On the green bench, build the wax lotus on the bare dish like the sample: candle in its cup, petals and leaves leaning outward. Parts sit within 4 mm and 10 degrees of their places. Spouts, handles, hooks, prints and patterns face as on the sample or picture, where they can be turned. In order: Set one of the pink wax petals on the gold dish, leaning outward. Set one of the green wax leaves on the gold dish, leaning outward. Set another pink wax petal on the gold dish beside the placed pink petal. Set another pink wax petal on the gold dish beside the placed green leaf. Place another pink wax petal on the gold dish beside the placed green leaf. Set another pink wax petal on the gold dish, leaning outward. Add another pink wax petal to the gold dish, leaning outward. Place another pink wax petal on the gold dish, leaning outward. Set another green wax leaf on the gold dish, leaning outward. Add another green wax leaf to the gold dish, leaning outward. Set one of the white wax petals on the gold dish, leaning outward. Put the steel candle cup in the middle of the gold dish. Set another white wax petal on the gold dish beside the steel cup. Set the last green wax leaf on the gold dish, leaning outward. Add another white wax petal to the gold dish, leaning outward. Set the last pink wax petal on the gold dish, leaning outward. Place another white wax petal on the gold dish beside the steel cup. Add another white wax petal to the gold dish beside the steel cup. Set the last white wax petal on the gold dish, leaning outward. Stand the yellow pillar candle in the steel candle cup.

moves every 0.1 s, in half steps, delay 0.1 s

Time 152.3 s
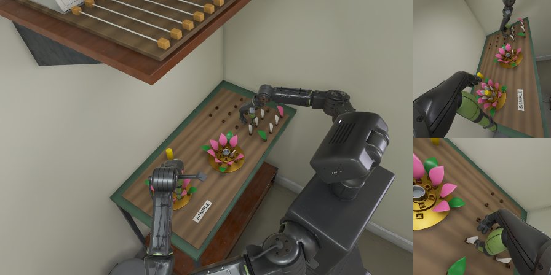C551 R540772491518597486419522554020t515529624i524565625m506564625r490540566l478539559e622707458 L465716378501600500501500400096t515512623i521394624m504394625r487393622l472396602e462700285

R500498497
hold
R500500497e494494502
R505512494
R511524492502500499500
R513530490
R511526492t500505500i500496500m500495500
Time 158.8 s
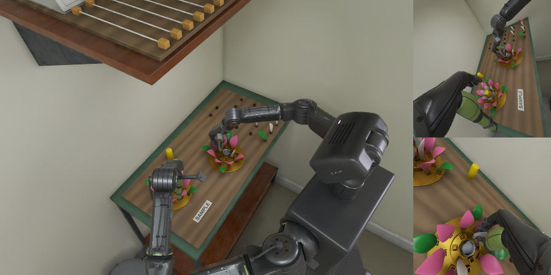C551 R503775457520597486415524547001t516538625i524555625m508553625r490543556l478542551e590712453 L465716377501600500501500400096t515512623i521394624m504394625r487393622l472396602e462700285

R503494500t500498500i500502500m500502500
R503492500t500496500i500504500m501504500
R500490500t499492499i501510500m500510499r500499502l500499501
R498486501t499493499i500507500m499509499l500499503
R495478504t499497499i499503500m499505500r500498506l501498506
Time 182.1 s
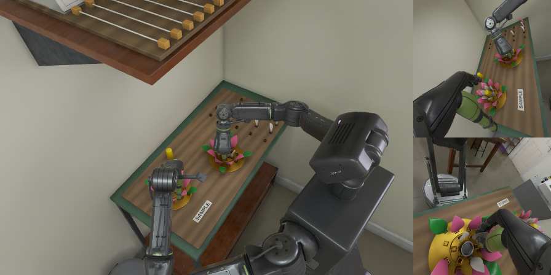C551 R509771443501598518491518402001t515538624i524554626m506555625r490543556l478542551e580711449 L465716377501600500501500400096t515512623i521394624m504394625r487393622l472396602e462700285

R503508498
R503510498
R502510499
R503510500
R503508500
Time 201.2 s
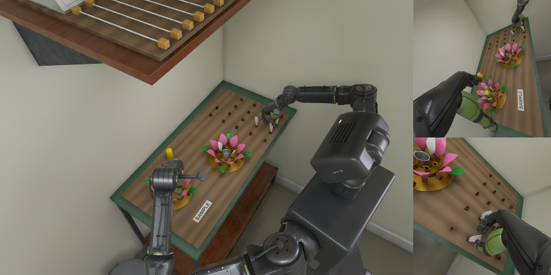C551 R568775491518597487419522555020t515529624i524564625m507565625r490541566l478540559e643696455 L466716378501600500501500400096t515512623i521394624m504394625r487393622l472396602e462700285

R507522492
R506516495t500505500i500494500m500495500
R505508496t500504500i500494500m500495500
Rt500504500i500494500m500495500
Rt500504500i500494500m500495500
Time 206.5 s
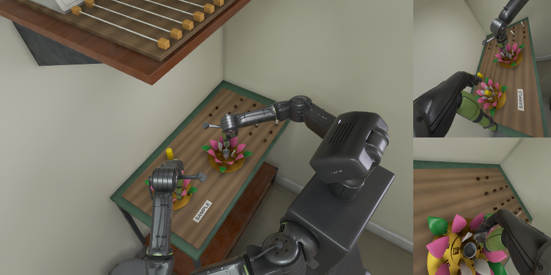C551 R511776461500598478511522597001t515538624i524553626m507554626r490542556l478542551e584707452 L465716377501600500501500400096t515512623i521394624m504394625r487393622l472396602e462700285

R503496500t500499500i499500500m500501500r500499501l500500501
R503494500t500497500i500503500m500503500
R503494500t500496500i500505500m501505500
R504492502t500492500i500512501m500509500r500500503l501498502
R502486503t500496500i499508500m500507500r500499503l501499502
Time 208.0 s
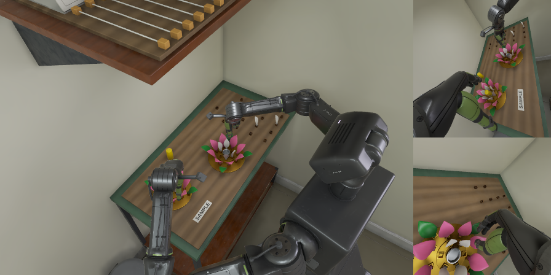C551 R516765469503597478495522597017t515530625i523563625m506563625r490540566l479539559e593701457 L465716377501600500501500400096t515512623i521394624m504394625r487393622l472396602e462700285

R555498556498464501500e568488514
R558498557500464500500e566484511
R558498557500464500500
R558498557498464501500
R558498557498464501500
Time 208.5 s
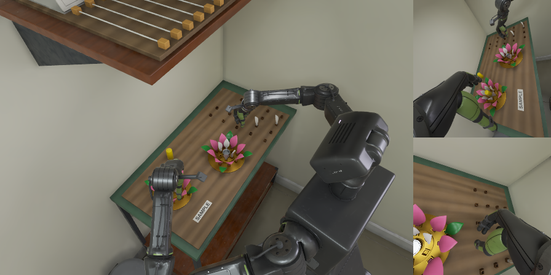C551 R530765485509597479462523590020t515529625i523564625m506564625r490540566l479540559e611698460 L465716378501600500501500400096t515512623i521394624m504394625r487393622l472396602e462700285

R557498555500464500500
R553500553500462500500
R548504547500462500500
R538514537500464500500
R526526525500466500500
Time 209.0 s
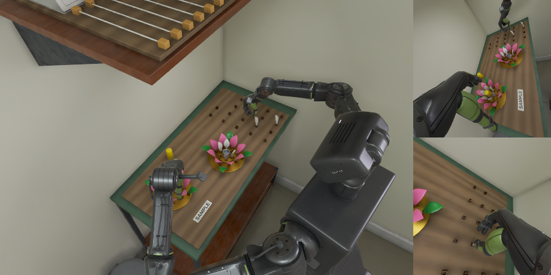C551 R545766501514597483433522571020t515529625i523564625m506564625r490540566l479540559e623698460 L466716378501600500501500400096t515512623i521394624m504394625r487393622l472396602e462700285

R515526514500472500500
R507520502500480500500
R500510497500488500500
hold
hold
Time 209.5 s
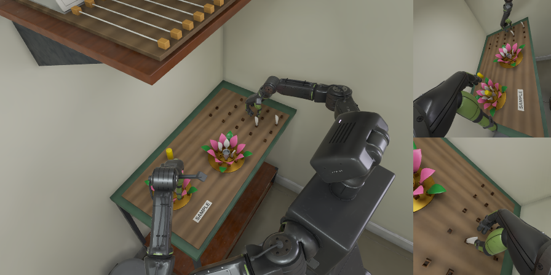C551 R549772505517597486419522554020t515529625i523564625m506564625r490540566l479540559e622701459 L466716378501600500501500400096t515512623i521394624m504394625r487393622l472396602e462700285

hold
hold
R506510495502500499500
R512524489e503502500
R513530488
R511524492t500506500i500495500m500495500
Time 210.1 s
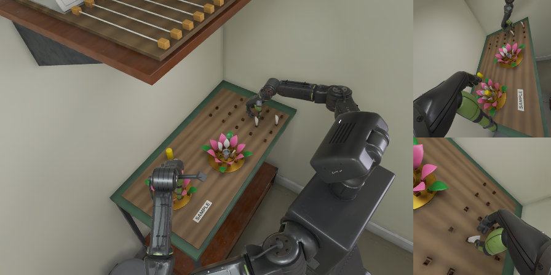C551 R550775504518597486419523554020t515529625i523564625m506564625r490540566l479540559e623701459 L465716378500600500501500400096t515512623i521394624m504394625r487393622l472396602e462700285

R510522493
R506516495t500506500i500495500m500494500
R505508496t500505500i500494500m500494500
Rt500505500i500495500m500494500
R500498497t500505500i500494500m500494500
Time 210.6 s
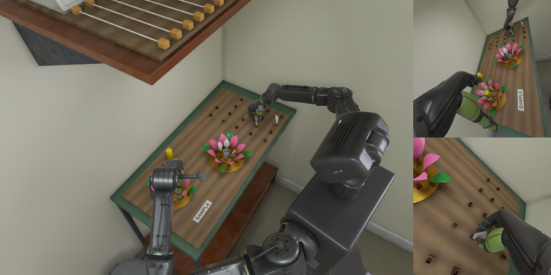C551 R552781502518597486419522554006t515536625i523558626m506557626r490540566l479540559e624703459 L466716378500600500501500400096t515512623i521394624m504394625r487393622l472396602e462700285

Rt500502499m500499499
Rt501508497i499497498m500497498
Rt501514495i499496498m500495497r500500497l500500497
Rt502517494i499494497m499493496
R500494497r500500497
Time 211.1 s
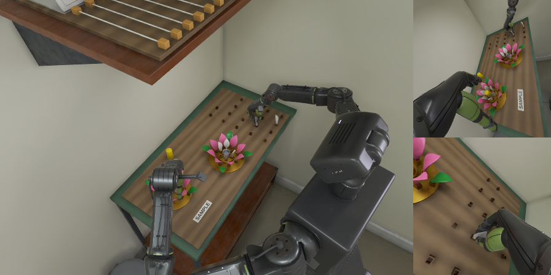C551 R552781502518597486419522554002t515538625i524555626m507555626r490540565l479540559e624703459 L466716378501600500501500400096t515512623i521394624m504394625r487393622l472396602e462700285

R500490497i498492497m499492497r500500497l501500498
R502486499m500493497l501501498
R502482499r500500497l501501498
R502478499r500500497l500500498
R500474497
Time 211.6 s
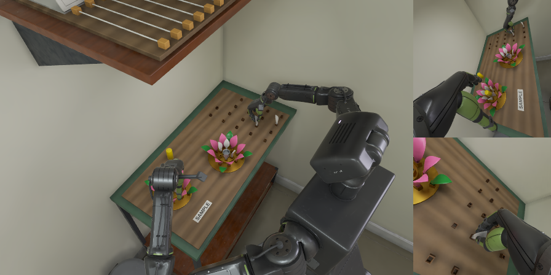C551 R552778502518597487419522554001t515539624i524555626m506554626r490540561l479540555e625702459 L466716378501600500501500400096t515512623i521394624m504394625r487393622l472396602e462700285

R493468490500496500500r500501497l500500498
R484460482500488500500
R473446468500480500500
R462434456500474500500r500501499l500501499
R462440456500476500500
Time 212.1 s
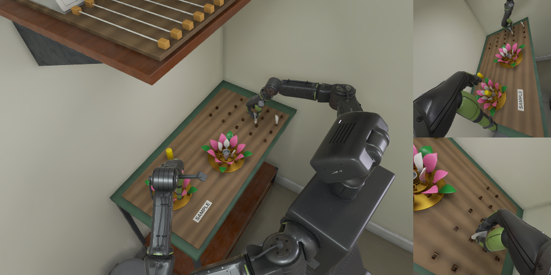C551 R548769499519597488415522547001t515539624i524555625m507554626r490541557l479540552e626699459 L466716378500600500501500400096t515512623i521394624m504394625r487393622l472396602e462700285

R466456458500482500500
R468464461500484500500r499502499l500501499
R465464461500484500500e478486504
R453470448500478500500e468490504
R441478432500472500500e460498503
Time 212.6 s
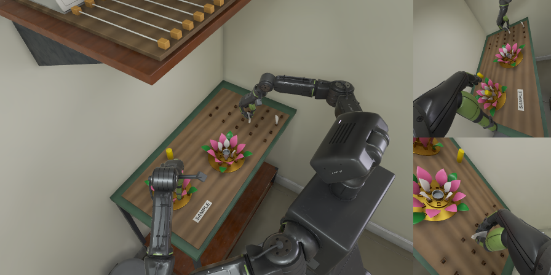C551 R538756488521598492407522530001t515539624i524555625m507554626r490543556l478542551e622695460 L466716378501600500501500400096t515512623i521394624m504394625r487393622l472396602e462700285

R436488425498470501500e451504502
R433494425498470501500e443502501
R433498425501470502500
R435500427501470502500
R437504427498470501500
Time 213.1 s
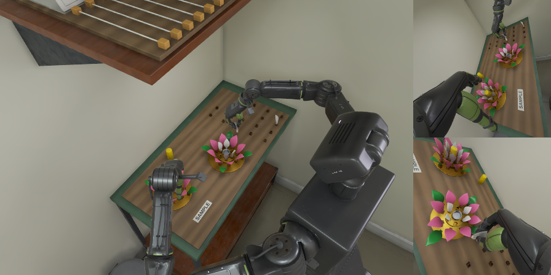C551 R521754469521598498402521503001t515539624i524555625m507554626r490543556l478542551e609695461 L465716378501600500501500400096t515512623i521394624m504394625r487393622l472396602e462700285

R439510429498470501500
R446526438501470502500
R455544447501470502500
R470556460498470501500e454526482
R483554478498472501500
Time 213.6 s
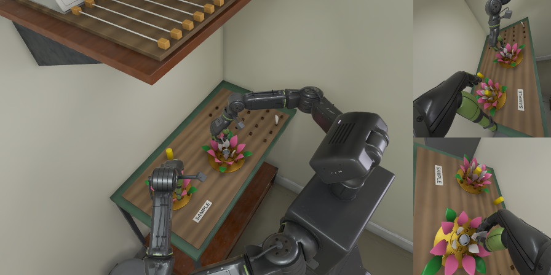C551 R504760451520598504405520475001t515539624i524555625m507554626r490543556l478542551e592700457 L465716377501600500501500400096t515512623i521394624m504394625r487393622l472396602e462700285

R494542489501478502500
R502524496501486502500
R504508499
R503500500500498500500
hold
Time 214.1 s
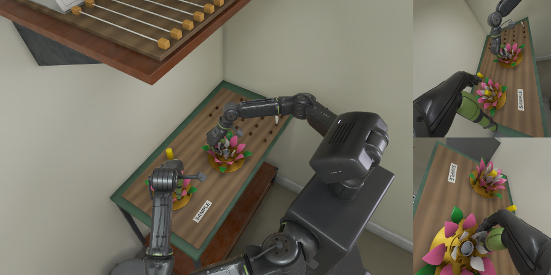C551 R502770448518598507411519459001t515539624i524555625m507554626r490543556l478542551e588705454 L465716377501600500501500400096t515512623i521394624m504394625r487393622l472396602e462700285

hold
hold
R503500500498498504500
R504502502
R504504502498498501500
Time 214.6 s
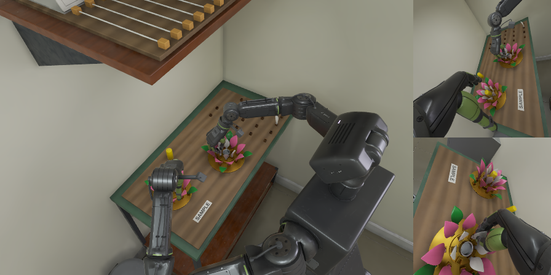C551 R502770448517598506411518457001t515539624i524555625m507554626r490543556l478542551e588705454 L465716377501600500501500400096t515512623i521394624m504394625r487393622l472396602e462700285

R503506500
R502508499
R502508499
R503510498
R504510499
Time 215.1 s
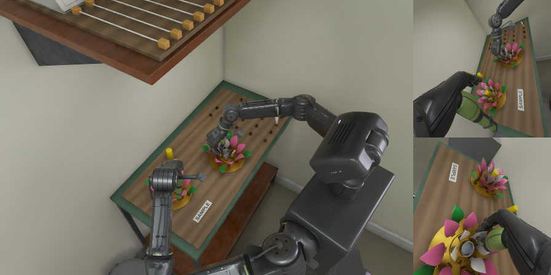C551 R502772448517598506412518457001t515539624i524555625m507554626r490543556l478542551e588707454 L465716377501600500501500400096t515512623i521394624m504394625r487393622l472396602e462700285

R503508500
R503508500
hold
R502500499
hold
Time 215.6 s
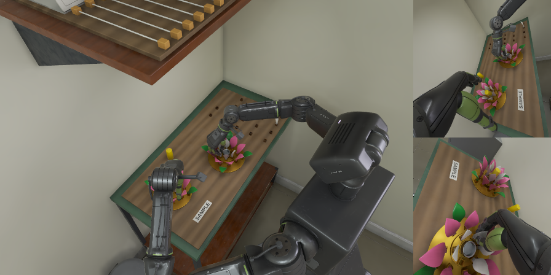C551 R502775448517598506412518457001t515539624i524555625m507554626r490543556l478542551e588708453 L465716377501600500501500400096t515512623i521394624m504394625r487393622l472396602e462700285

hold
Rt501512496i499494498m499494497
R502496499t501504499i500498499m500498499
R502494499t500499500i500501500m500501500
R502492499t500497500i500503500m500503500
R500490497t500495500i500505500m500505500
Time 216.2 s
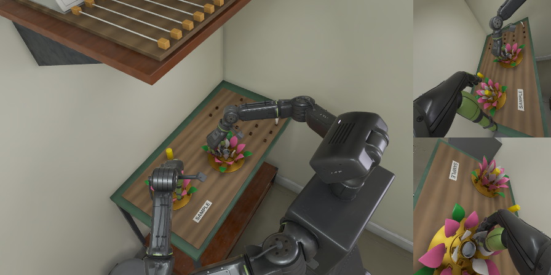C551 R502774448517598506412518457004t515537625i524556626m507556626r490543556l478542551e587708453 L465716377501600500501500400096t515512623i521394624m504394625r487393622l472396602e462700285

R499486498t500493500i500507500m500508500r500499502l500499501
R495478496t500495500i500505500m500506500r500498506l501498505
R494472495m500503500r500499505l500498504
R491468492r500499503l501498506
R492466493r500498504
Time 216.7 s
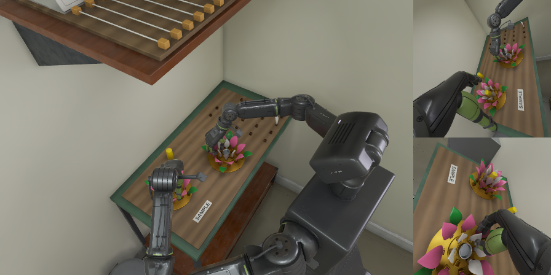C551 R500769447517598506412518457017t515531625i524563626m506563626r490541561l478540555e587706454 L465716377501600500501500400096t515512623i521394624m504394625r487393622l472396602e462700285

R501466502500504500500l501499504
R516470511501510502500
R535474523500516500500r500500502
R551480537500522500500t500499500i500501500m500501500r500501501e547482519
R565488549500524500500r500501501
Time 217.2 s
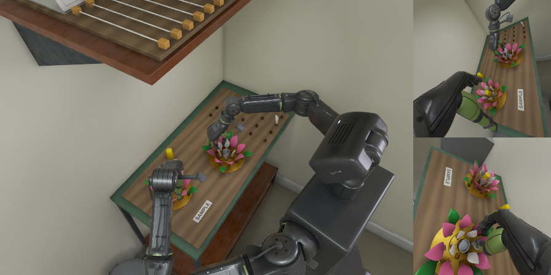C551 R504762450517598505408518465018t515530625i524563626m506563626r490539565l479539559e590703456 L465716377501600500501500400096t515512623i521394624m504394625r487393622l472396602e462700285

R575494556500526500500
R580498560499526498500
R579500558499524498500
R579498558499524498500
R579498558500526500500e567484502
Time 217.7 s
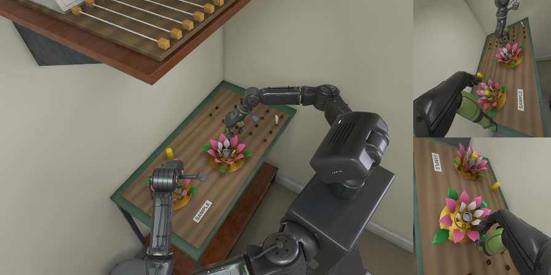C551 R524761466519598500403519488020t515530625i524564626m507564626r490540566l479539560e610700460 L465716378501600500501500400096t515512623i521394624m504394625r487393622l472396602e462700285

R579500558502526499500
R579498558500524497500
R577498559499524498500
R577498559500526500500
R578498557500526500500
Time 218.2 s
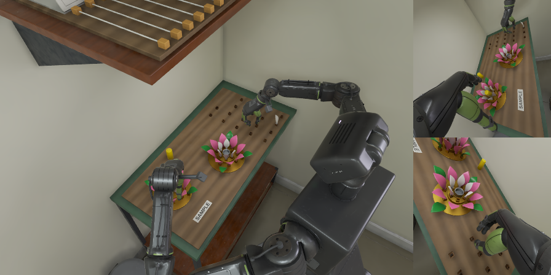C551 R545761483520598496403520512020t515530625i524564626m507564626r490540566l479539560e628697459 L466716378501600500501500400096t515512623i521394624m504394625r487393622l472396602e462700285

R578498557502524499500
R579498558500524497500
R576498558499526498500
R570506553500526500500
R561518544500524500500
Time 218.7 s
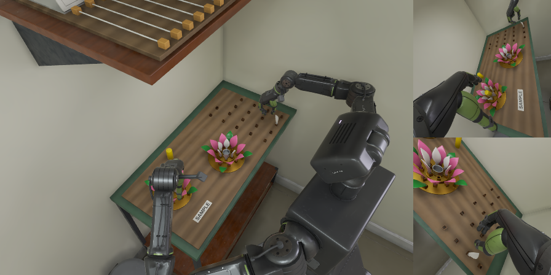C551 R567761500519598491409521535020t515530625i524564626m507564626r490540566l479539560e641695456 L466716378500600500501500400096t515512623i521394624m504394625r487393622l472396602e462700285

R544532532500524500500e506500498
R530542520500524497500
R514534509502518499500
R506522501500512500500
R500508497
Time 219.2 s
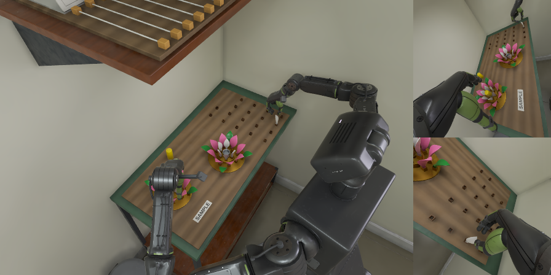C551 R576770506518598487418522552020t515529625i524564626m507564626r490540566l479539560e643696455 L466716378501600500501500400096t515512623i521394624m504394625r487393622l472396602e462700285

hold
R500498497502500499500
hold
hold
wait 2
R499496496
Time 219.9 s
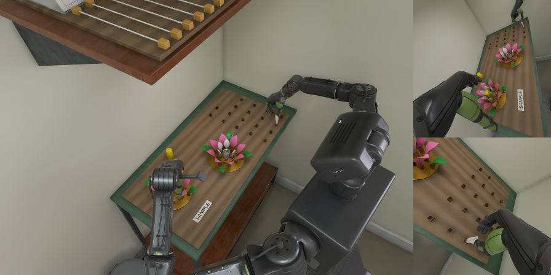C551 R576772506518598487419522554020t515529625i524564626m507564626r490540566l479539560e643696455 L466716378500600500501500400096t515512623i521394624m504394625r487393622l472396602e462700285

hold
hold
hold
R505510494
R510524490502500499500
R512530489
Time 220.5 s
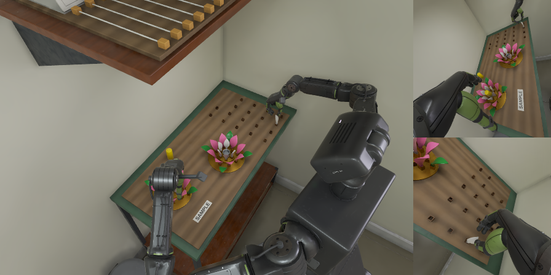C551 R576773506518598487419522554020t515529625i524564626m507564626r490540566l479539560e643696455 L466716378500600500501500400096t515512623i521394624m504394625r487393622l472396602e462700285

R510526490t500506500i500494500m500494500
R507522492
R506516495t500506500i500494500m500494500
Rt500505500i500494500m500494500
R500500497t500505500i500494500m500494500
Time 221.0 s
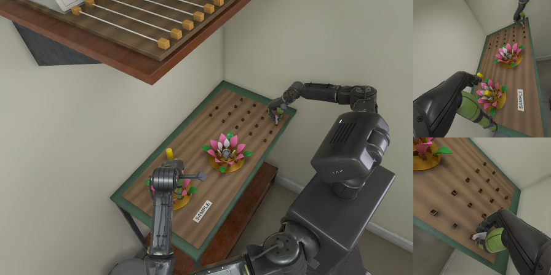C551 R578780504518598487419522554008t515535625i524558626m507558626r490540566l479539560e644698454 L466716378500600500501500400096t515512623i521394624m504394625r487393622l472396602e462700285

Rt500505500i499494500m500494500
Rt500505498i499498499m500498498
Rt501511496i498496498m499497497r500500498l500501498
Rt502516494i498494497m499494496r500500497l501500497
Rr500500497l501500497
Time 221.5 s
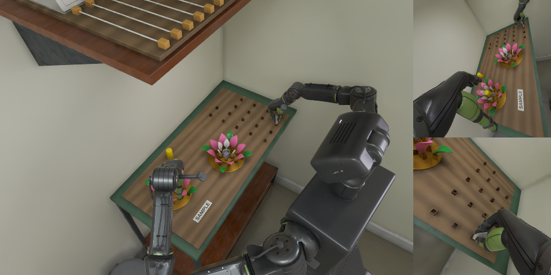C551 R578780504518598487419522554002t515538625i524554626m507555626r490540565l479539559e644698454 L466716378500600500501500400096t515512623i521394624m504394625r487393622l472396602e462700285

R500494497t502515495i499492497m500492497r500500497l501501497
R500490497r500500497l501500497
R502486499r500500497l500500498
R500482497m499492496r500501497l500500498
R500478497
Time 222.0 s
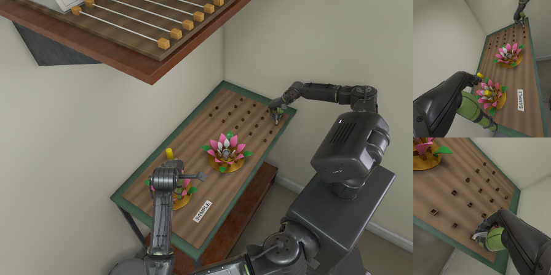C551 R578779504518598487419522555001t515538625i525554626m507555626r490540560l479539554e644698454 L466716378500600500501500400096t515512623i521394624m504394625r487393622l472396602e462700285

R500474497500502500500r500501498l500501498
R496470495500506500500
R491462492500514500500
R484446485500524500500r500501499l500501499
R476436478500532500500
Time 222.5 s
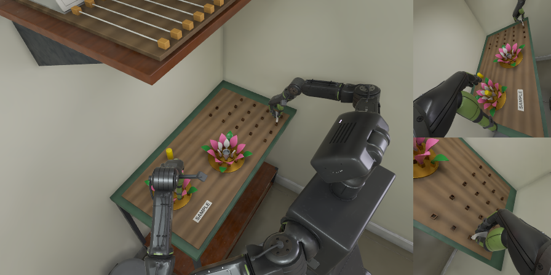C551 R577772503517597486422522559001t515538625i525554626m507554626r490541557l479540552e646695454 L466716378500600500501500400096t515512623i521394624m504394625r487393622l472396602e462700285

R467448473500536500500
R463466468500536500500r499501499l500501499
R459482466500536500500
R459492466500538500500e470500513
R459498466500538500500
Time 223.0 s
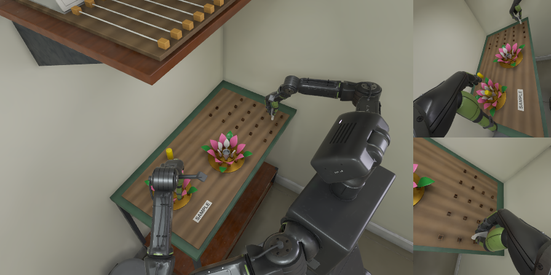C551 R568761496513597481445523580001t515538625i525554626m507554626r490542556l478542551e645694454 L466716378500600500501500400096t515512623i521394624m504394625r487393622l472396602e462700285

R459498466500536500500
R459498463500538500500
R459498463500538500500
R461498465500538500500
R461498465500536500500
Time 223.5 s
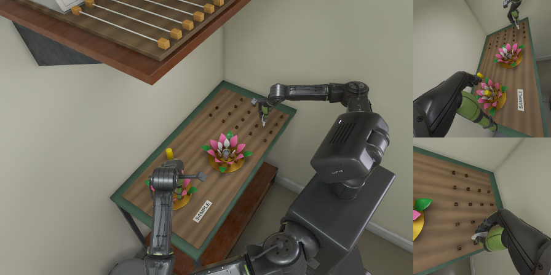C551 R557761486506597477477523595001t515538625i525554626m507554626r490542556l478542551e634695458 L466716378500600500501500400096t515512623i521394624m504394625r487393622l472396602e462700285

R461498465500536500500
R461498465500538500500
R460498467501538502500e439508506
R459498466501536502500e435506504
R462496466500536500500
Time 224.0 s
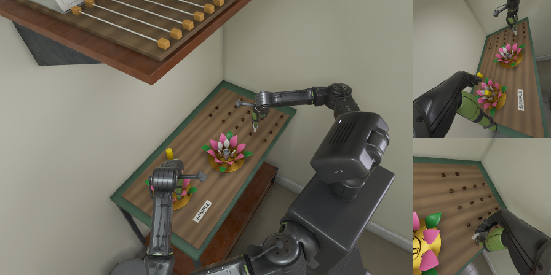C551 R545761477498597477512523597001t515538625i525554626m507554626r490542556l478542551e620699460 L465716378500600500501500400096t515512623i521394624m504394625r487393622l472396602e462700285

R461498465500538500500
R461500465500538500500
R461500465500536500500
R462498466500536500500
R461498465500538500500e436498488
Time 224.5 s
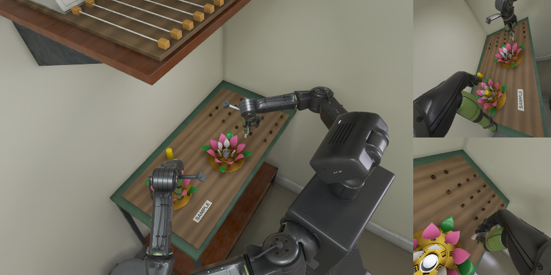C551 R534761468491597479545523586001t515538625i525554626m507554626r490542556l478542551e603702459 L465716378501600500501500400096t515512623i521394624m504394625r487393622l472396602e462700285

R461498465500536500500e433484488
R462498466500536500500e435476487
R466502468500538500500e444492482
R469510473500538500500e449508479
R479526478500536500500
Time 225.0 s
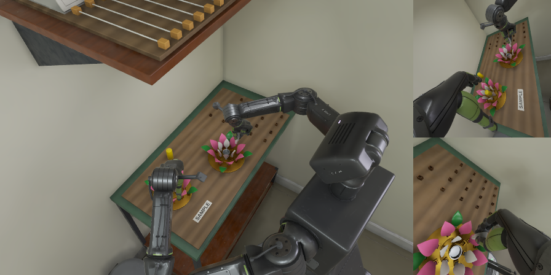C551 R522762459486598483573522565001t515538625i525554626m507554626r490542556l478542551e586700455 L465716377501600500501500400096t515512623i521394624m504394625r487393622l472396602e462700285

R488538484500534500500
R496532491500526500500
R500520497501518502500
R502508499
hold
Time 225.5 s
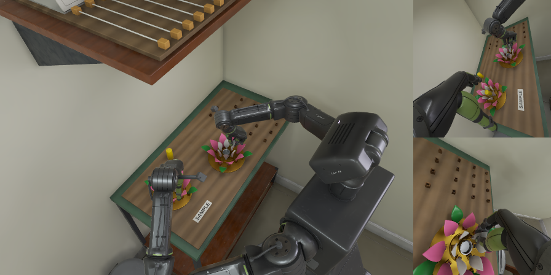C551 R518770455482598488588521542001t515538625i525554626m507554626r490542556l478542551e579705451 L465716377501600500501500400096t515512623i521394624m504394625r487393622l472396602e462700285

hold
R503498500
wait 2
R504498502
R505500504
hold
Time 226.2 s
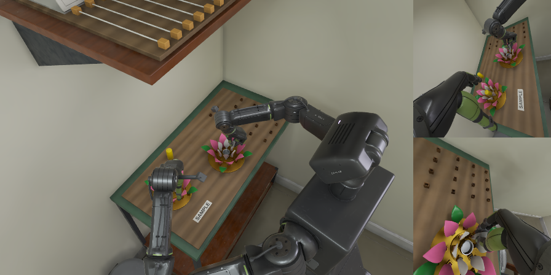C551 R518770456482598489588521542001t515538625i525554626m507554626r490542556l478542551e579705451 L465716377501600500501500400096t515512623i521394624m504394625r487393622l472396602e462700285

R504498499
hold
hold
R502498499499498498500
R503500500500490497500
R503504500502488499500
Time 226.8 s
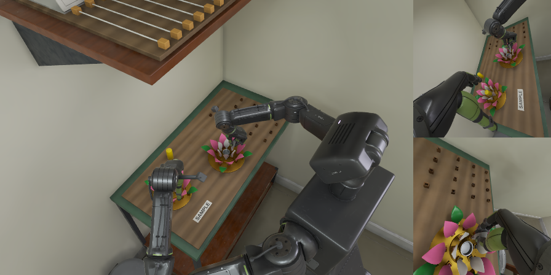C551 R519770456483598488588521542001t515538625i525554626m507554626r490542556l478542551e579706451 L465716377501600500501500400096t515512623i521394624m504394625r487393622l472396602e462700285

R503506500
R503506500
R502508499
R502510499
R502510499
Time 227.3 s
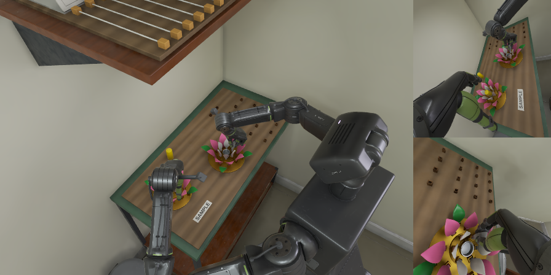C551 R519773456484598488586520547001t515538625i525554626m507554626r490542556l478542551e579706450 L465716377501600500501500400096t515512623i521394624m504394625r487393622l472396602e462700285

R504508499
R504508499
R503508500
hold
hold
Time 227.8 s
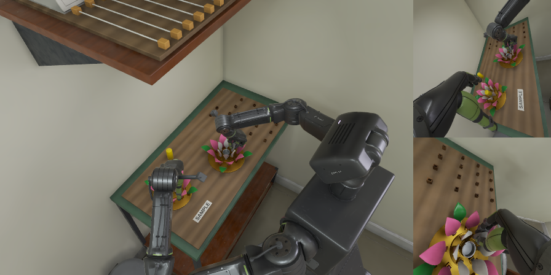C551 R519775456484598488586520547001t515538625i525554626m507554626r490542556l478542551e579708450 L465716377501600500501500400096t515512623i521394624m504394625r487393622l472396602e462700285

hold
Rt502513496i498493498m499494497
R504496499t501505498i499497499m499497499
R504494499t500499500i500501500m500501500
R504494499t500497500i500503500m500503500
R506490501t500496500i500505500m501505500
R506486501t500492499i500509499m500508499r500500503l501498503
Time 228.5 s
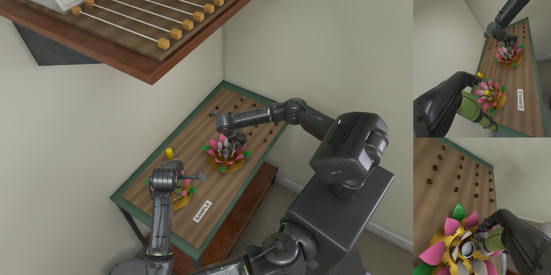C551 R519775456484598488586520547005t515536625i525555626m507556626r490542556l478542551e579708450 L465716377501600500501500400096t515512623i521394624m504394625r487393622l472396602e462700285

R508478501t500495500i499507500r500499504l500499503
R512472503i499504500m499503500r501497504l501498506
R515468504r500499505l500499503
R515468504t500501500i500499500r500500504
R511474502r500500504l500500502e503478508
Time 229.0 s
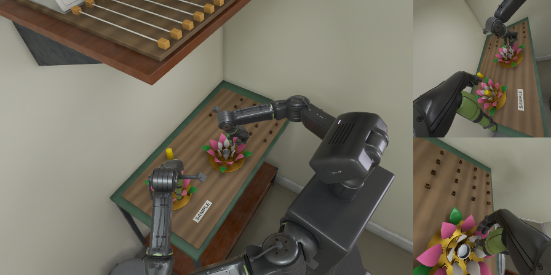C551 R521769457484598488586520547018t515530625i524563626m506563626r490540561l478540556e582705452 L465716377501600500501500400096t515512623i521394624m504394625r487393622l472396602e462700285

R506478501r500500502e496474505
R503472500r500500502e494470505
R503468500l501500501e494468505
R502470499l501500501e495470504
R502480499e496480501
